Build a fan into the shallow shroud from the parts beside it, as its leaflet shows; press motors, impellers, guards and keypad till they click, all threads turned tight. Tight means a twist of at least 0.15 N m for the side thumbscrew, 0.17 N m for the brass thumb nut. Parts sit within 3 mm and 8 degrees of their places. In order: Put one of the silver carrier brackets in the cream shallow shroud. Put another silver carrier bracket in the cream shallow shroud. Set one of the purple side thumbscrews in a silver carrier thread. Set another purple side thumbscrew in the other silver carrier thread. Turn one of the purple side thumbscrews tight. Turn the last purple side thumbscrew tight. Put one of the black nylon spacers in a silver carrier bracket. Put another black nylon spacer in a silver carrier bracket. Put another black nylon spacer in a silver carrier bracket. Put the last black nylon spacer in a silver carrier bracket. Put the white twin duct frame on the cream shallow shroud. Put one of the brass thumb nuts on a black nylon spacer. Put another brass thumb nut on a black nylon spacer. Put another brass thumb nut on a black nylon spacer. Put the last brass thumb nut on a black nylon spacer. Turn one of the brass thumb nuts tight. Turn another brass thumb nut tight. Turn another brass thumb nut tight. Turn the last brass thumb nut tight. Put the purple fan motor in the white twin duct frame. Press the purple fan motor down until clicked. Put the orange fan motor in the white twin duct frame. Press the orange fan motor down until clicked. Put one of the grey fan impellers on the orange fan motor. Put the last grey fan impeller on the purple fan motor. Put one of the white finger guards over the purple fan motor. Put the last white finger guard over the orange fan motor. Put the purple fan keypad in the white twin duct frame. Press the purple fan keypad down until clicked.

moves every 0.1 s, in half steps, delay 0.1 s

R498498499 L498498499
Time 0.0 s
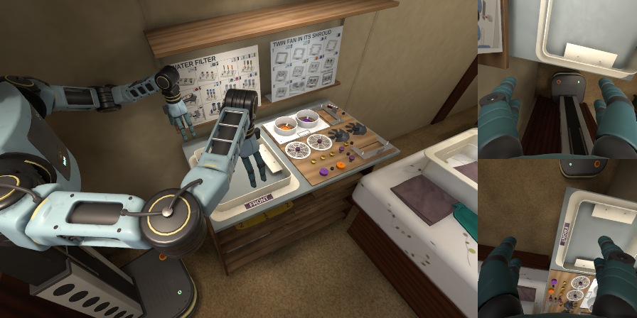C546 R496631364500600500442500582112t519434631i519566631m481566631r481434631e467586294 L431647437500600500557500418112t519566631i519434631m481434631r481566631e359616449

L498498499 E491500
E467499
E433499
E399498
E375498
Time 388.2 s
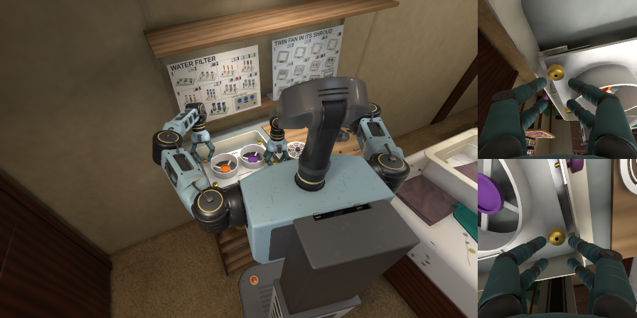C546 R531691422503599484598500520030t518477631i519523631m481523631r481478631e604630415 L448688432510590457598500522029t518523631i519477631m481477631r481522631e435623380

R509498513473362483500 L508498502496384498500e456500466
R507502512481362483500 L508498502500384500500
R505504510491360489500 L508498502500384500500
R507504510498360494500 L506500504498384496500
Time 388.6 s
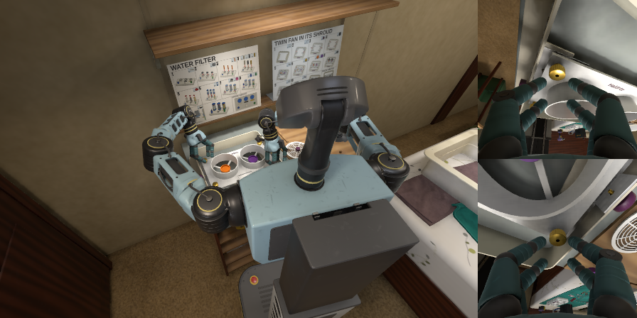C546 R533691424528595483552500585030t518477631i519523631m481523631r481477631e593630416 L450688433536589471562500578029t518523631i519477631m481477631r481522631e429624375

R505500510500360500500 L506500506498384494500
R503498514500360504500 L504500506500384492500
R501498514495360512500 L504498508502384496500
R499500514493362516500 L502498508502384502500
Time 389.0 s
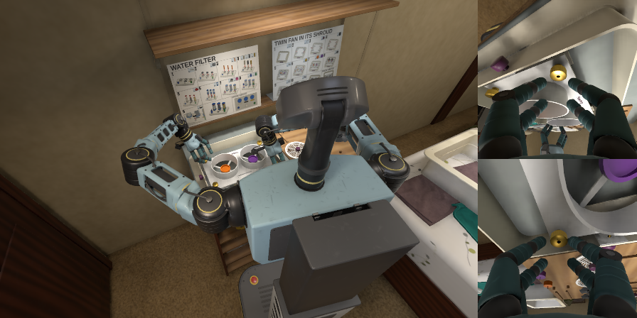C546 R533692427531595508473500596030t518477631i519523631m481523631r481477631e591627417 L451689435549587500499500600029t518523631i519477631m481477631r481522631e418624362

R495500512493368514500 L502498508497390510500e477472451
R493500510498378506500e540484494 L504500508491398516500
R492498506506398498500 L502508508487414517500
R492498502514420493500t500505500i500495500m500495500r500504500 L500518506487432517500t500495500i500504500m500505500r500496500
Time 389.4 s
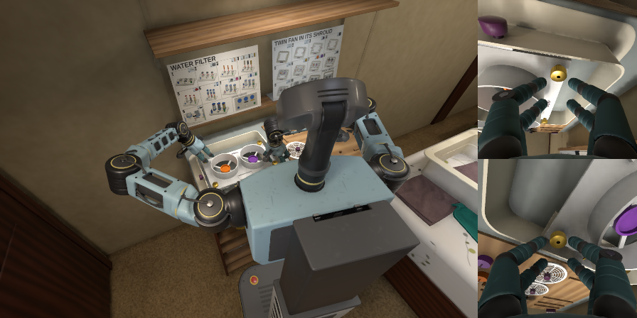C546 R532692429513596523414499552030t518477631i519523631m481523631r481477631e599625416 L450689438534590525440500580029t518523631i519477631m481477631r481522631e413620352

R494502498514448495500 L500520504489454511500
R498508496510470497500t500506500i500495500m500495500r500504500 L500520500494474508500i500504500m500505500
R500508498502490498500t500505500i500495500m500495500r500504500 L502512498498492502500t501500500i500504500m500505500r500496500
R504506498498504500500t500501500i500501500r500504501 L502506496500506500500i500504500r500496500
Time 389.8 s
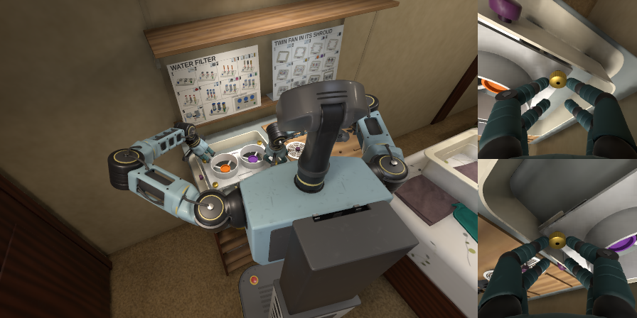C546 R531692430507594533403500523021t518482631i519519631m481518631r481481631e601623416 L450692439521594528421499562022t518519631i519481631m481482631r481519631e414618354

R506502498490526503500t500503499i500496499m500497499r500502500 L502500494506524494500t500496499i500503499m500504499r500497499e494506494
R508502498486548505500t500508497i500487496m500490496r500509497 L502498492511542489500t500491497i500510496m500510495r500490496
R510502497488576507500t500513495i500479492m500483493r500516493 L505496490515568483500t500485495i500517493m500517492r500484493
R510502493492598504500t500514494i500477490m500483492r500517492 L505496488513588479500t500485494i500518492m500516492r500484493
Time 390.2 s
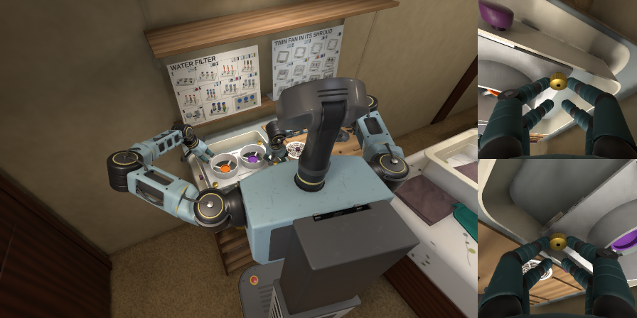C546 R531693430511596526408500539019t518484631i519519631m481511629r481487630e600623416 L450693438529592527432500573019t519519631i519484630m481490629r481512629e414618353

R511498489502618496500t500515494i500477490m500488494r500513494 L505496486509608480500i500519492m500511495
R509498484509630488500m500491496r500509496 L505496486505620488500
R507496484509636484500 L505498486502626498500
R507498482505638488500t500514495 L505498486502628506500t500486495
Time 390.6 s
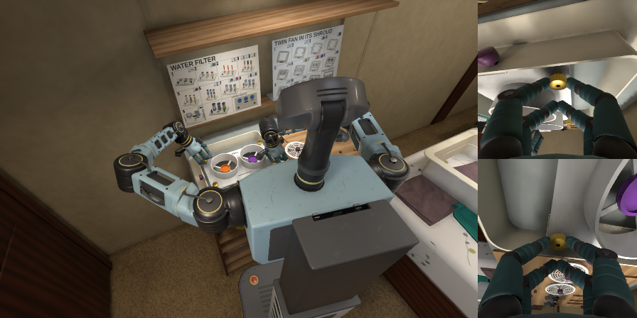C546 R533693428527595514453501588017t518485631i519518631m481505627r481493627e595625416 L451693436548587506487500599018t519518630i519484630m481495626r481507627e415624357

R505498484500640494500i500478491m500492496r500508496 L503498486502628506500e573508594
R503500484500640498500t500513496i500479492m500493497r500507497 L501498488500628502500e581510590
R501500482502640504500t500512495i500481492m500495497r500506497 L497498490500628502500e584508582
R499500482508638508500t500511496i500482493m500496498r500504498 L497498490502628502500e581504568
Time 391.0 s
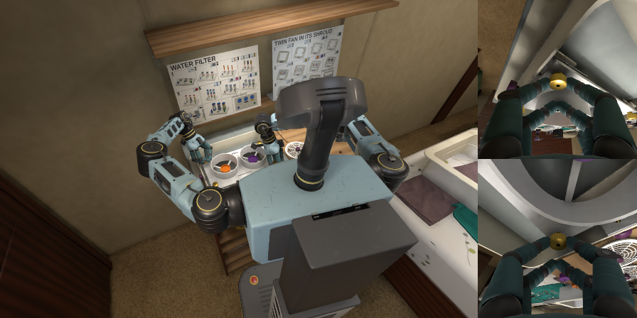C546 R533693425532594489532500595017t518485631i519518631m481505627r481493627e590629417 L450693433539588473558500582017t519517630i519484630m481495626r481507627e425626371

R497502482517638517500t500509497i500485494m500499499r500502499 L495498490506628504500
R495502482527638519500t500508498i500485495m500499500r500501500 L495500490510628505500
R491502483525640513500m500499500 L493500490520628505500
R489502489514640507500t500508497i500486495 L492502492530628502500
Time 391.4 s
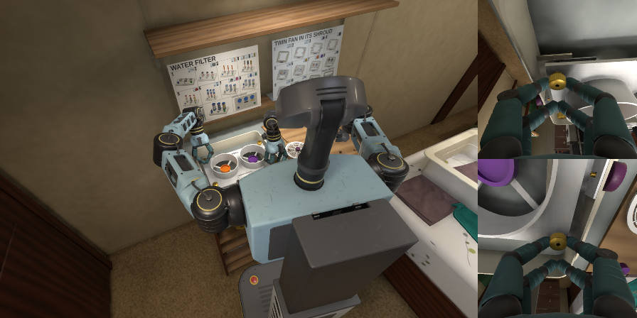C546 R531693423510598482591499542018t518484631i519518631m481506627r481492628e599631416 L448693432510590457598499521017t519517630i519483630m481495626r481507627e435626380

R486498497492640504500t500508497i500488496m500501500r500500499 L488502493534628496500
R488496503474640509500t500506498i500490497m500502501r500498501 L486502497533630490500
R489494509461640518500i500492497m500503501r500497501 L488500503516630493500
R495492512459640528500t500508497i500489496m500499500r500501500 L490498507502628500500e492486492
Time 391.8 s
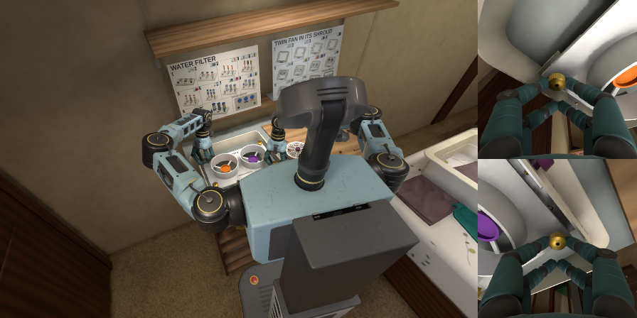C546 R528693422490597477593501463018t519483631i519518631m481507628r481491628e606633415 L445693432487596476586499449017t519516630i519483630m481495626r481507627e429621375

R497494512468640532500t500509497i500487496m500497499r500503499 L495498512493622510500e508484504
R499494510478638529500t500510496i500486495m500496498r500504498 L499496512491614514500
R500496508491632520500i500486495r500504498 L499498510495598512500t499488496i501522491
R500498506498624508500r500502499 L502498506498580508500i501521491
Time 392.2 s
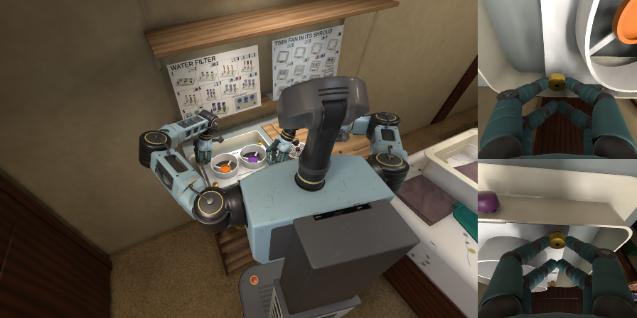C546 R527692425457589483536500407018t519483631i519517631m481506628r481492628e621637409 L444693434470595489533500406018t519516630i519483631m481495626r481507627e428619374

R500498504500606498500t500511497i500485495m500497499r500503499 L502498502500550504500
R500500504498586492500t500513495i500482493m500494497r500506497
R500500502498556494500t500514495i500481493m500493497r500507497 L500500498500508500500
Rt500513495i500482493m500494497r500506497
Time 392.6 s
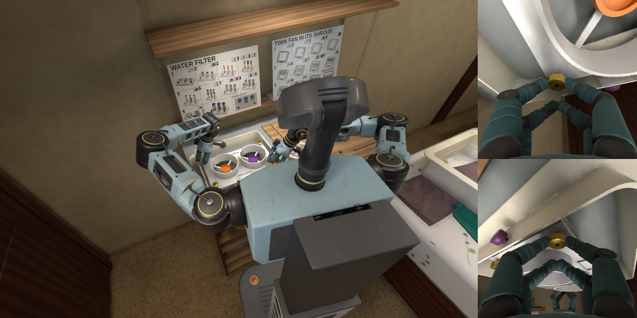C546 R527693427456589510477499403018t518483631i519517631m481505627r481493627e626636406 L443693435465594498504500400018t518516630i519483630m481495626r481507627e427617372

Rt500512496i500483494m500496498r500505498
Rt500511496i500484494r500504498
Rm500497499r500503499
Ri500485494 L502498498
Rm500497499
Rt500510497r500503499
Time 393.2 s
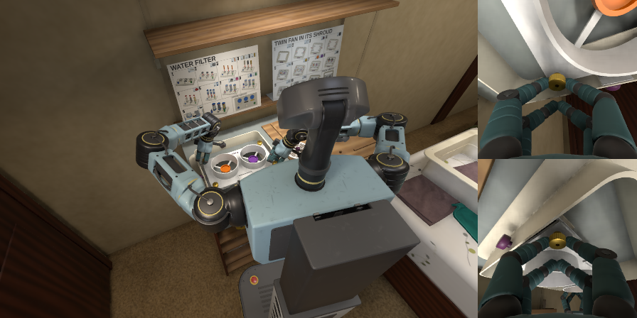C546 R527693427457590513470499405018t518484631i519517631m481506628r481493628e625636407 L443693435466594498504500400018t518516630i519483630m481495626r481507627e427617372

R500492496500498500500t500505498i500492497m500499499r500501499 L502498498500498500500t500494498i500511496m500504498r500496498
R500480496500494500500t500501500i500501500m500500499r500500499 L502498498500496500500t500499500i500499500m500501500r500501500
R502472494502482504500t500498500i500502500m500502500r500498500e510484497 L502496496500486500500t500502500i500498500m500498500r500502500
R502474494504466508500t500496500i500504500m500504501r500496501 L502492494500472500500t500504500i500496500m500496500r500504500
R502484492501440510500t500494500i500506500m500511502r500491502 L502490492502450496500t500504500i500496500m500495500r500504500
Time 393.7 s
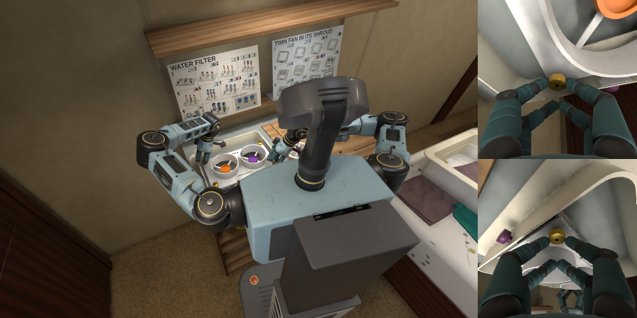C546 R527690427456589511475500403021t518482631i519519631m481507627r481491628e626635407 L443693435466594497509500400022t518519631i519481631m481494627r481509627e427618372

R502492492500414508500t500496500i500504500m500512503r500489503 L503488490502428492500
R501496490500392502500m500511502r500490502 L503490488507408488500i500499500m500492502r500506502
R501498490504376492500m500508502 L503494486509396484500m500490503r500508503
R501504486513366481500r500496501 L505496486507388490500t500501500m500490503r500508503e498508498
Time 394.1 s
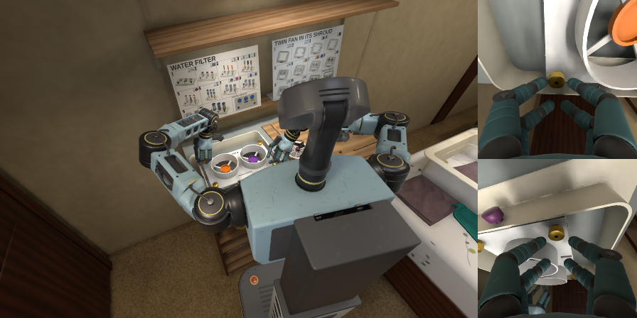C546 R527689425454588488525499403030t518477631i519523631m481519630r481481630e626635407 L444691433474596486549500413028t518522631i519478631m481487628r481514628e428618373

R501512482524360471500r500497501 L509494488500384498500i500499500m500493502r500507502e511506511
R505514482536360470500 L514488493488384505500m500495501e532504530
R509514482543360474500m500501500 L516482497473384511500m500497501r500503501e550518543
R515508487539360486500 L516482501468384508500e556524545
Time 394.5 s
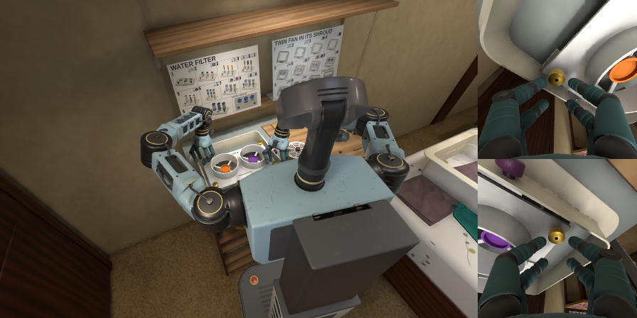C546 R528691422485596475587501451030t518477631i519523631m481522631r481478631e612634413 L446690432490595472593499463030t518523631i519477631m481479630r481521630e429620375

R518504491524360495500 L514488501472384505500
R518498499500360496500 L512492503480386501500
R518496507480362491500 L510496503486386497500
R511496511473362485500 L508498502492384498500
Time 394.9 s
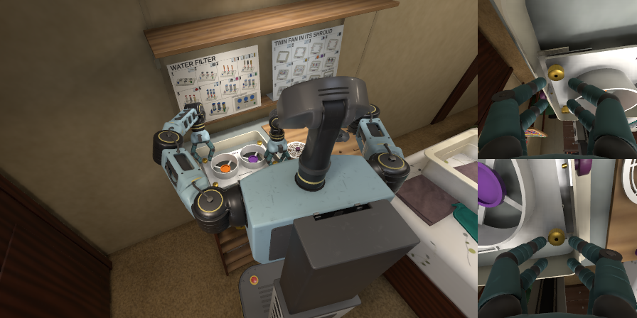C546 R532691422506598483595499530030t518477631i519523631m481523631r481477631e604631415 L449688432513590458596500530030t518523631i519477631m481477631r481523631e435623380

R509500513477362483500 L508498502498384500500
R507504510487360485500 L508498502500384500500
R507504510494360492500 L508500502500384498500
R505502512498360498500 L506500504500384494500e436494427
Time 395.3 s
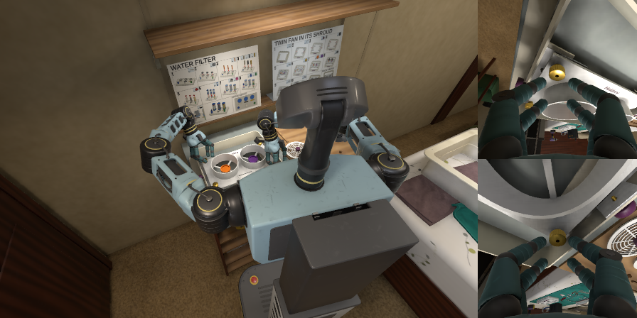C546 R533692424530594486544500590030t518477631i519523631m481523631r481477631e593630416 L450688433538589474556501583030t518523631i519477631m481477631r481523631e428625374

R503500512500360502500 L506500506500382492500
R501498514500360508500 L504498508500382494500
R499498514495360514500 L502498508500382498500
R497500512493364514500 L502498508498388506500
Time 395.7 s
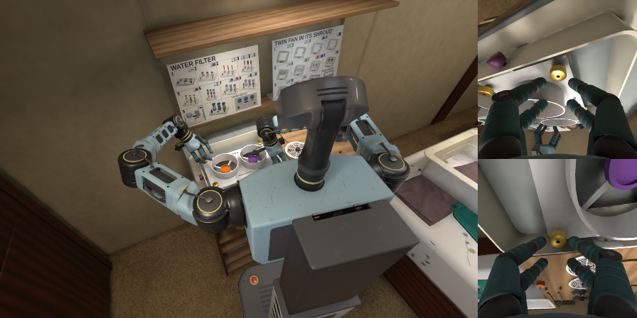C546 R533692427529595511464500593030t518477631i519523631m481523631r481477631e592627417 L451689436548587505490500600030t518523631i519477631m481477631r481523631e417623360

R495500510494372508500 L502500508495392514500e484466461
R492500506502388502500e532482496 L502504508491406518500e499464488
R492498504510408495500 L502512508487422517500
R494500500514434495500t500506500i500495500m500495500r500505500 L500520504487444513500t501495500i500504500m500504500r500495500
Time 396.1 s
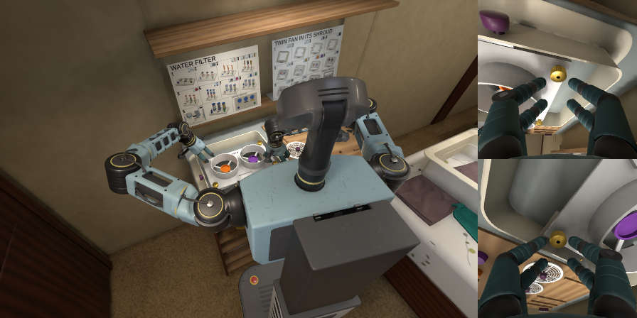C546 R532692429512596524411499546030t518477631i519523631m481523631r481477631e600625416 L450689438531591527435500576030t518523631i519477631m481477631r481523631e413619352

R496506498510458495500 L500522502491466510500
R498508498t500506500i500495500m500495500r500505500 L500516500t500495500i500504500m500504500r500495500
R500506498500498500500t500504500i500495500m500495500r500505500 L502508498500498502500t500501500i500504500m500504500r500496500
R504504498496516502500t500506498i500492498m500493498r500507498 L504502496502514496500t500501500i500504500m500504500r500497500
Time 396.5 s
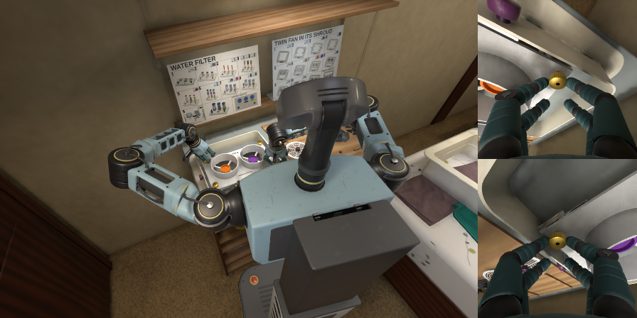C546 R531693430508594532403500523021t518482632i519519631m481518631r481482631e601623416 L450693439521594528422499562022t519519631i519481631m481481631r481518631e415617354

R506502498488536505500t500511495i500485494m500486494r500514494 L504498494509532490500t500498500i500501500m500501500r500499500
R508502498486562507500t500514494i500480491m500483492r500518492 L502496492513556485500t500492498i500507498m500507498r500492497
R510502495490586507500 L503496490515578479500t500487495i500515494m500514494r500485493
R513500491498610500500t501515494i500479491m500491496r500510496 L505496488511600481500t500485494i500519491m500518492r500481491
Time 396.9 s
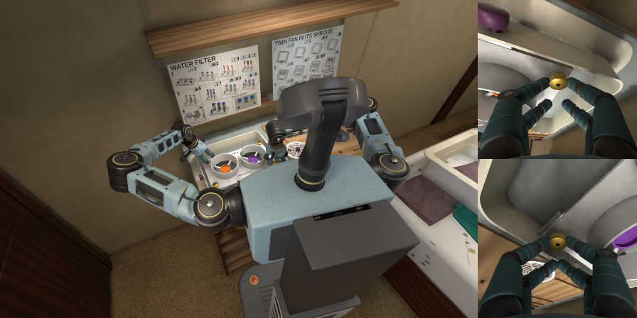C546 R532693430512596524411500545017t518484631i519517631m481506627r481494627e601625416 L450693438532591526436500577019t519518631i519483631m481486630r481513630e413619353

R511498487507626490500 L505496486507614484500m500513494r500487494
R509498484509634484500 L505496486502624494500t500486495i500520492m500509496r500491496
R505498482507638486500 L503498486502626502500e557512589
R503498482502638492500 L503498486502628506500
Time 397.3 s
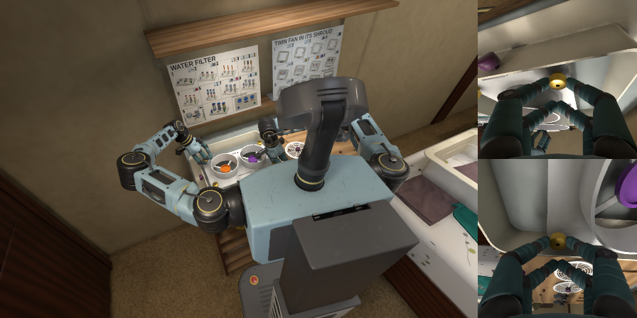C546 R534693427530595511463501593017t519484631i519518631m481506627r481495627e594627417 L451693436549587501497501600018t519517630i519484630m481493627r481505626e416625359

R503498484500640496500 L501498488502628504500
R501500484500638502500 L497498490502628502500
R499500484504640506500 L495498490500628500500
R497500484513640513500 L494498492504628502500
